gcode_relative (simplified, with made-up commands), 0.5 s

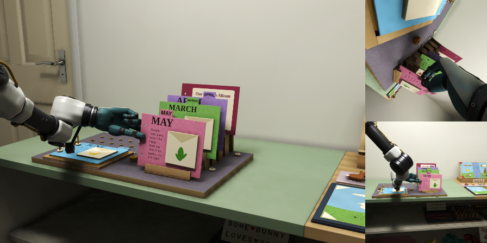R 223 -648 115, -34 -93 -17, 93 -30 -21, 0, tips 15 41 124, 24 52 126, 7 52 125, -10 42 57, -22 41 51. Base. Camera -801 -975 400, 95 20 -23, 20 -98 -1

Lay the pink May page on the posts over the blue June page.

G91 G1 X21.1 Y45.3 Z30.5
M100 (ring) -0.4 1.0 -0.6
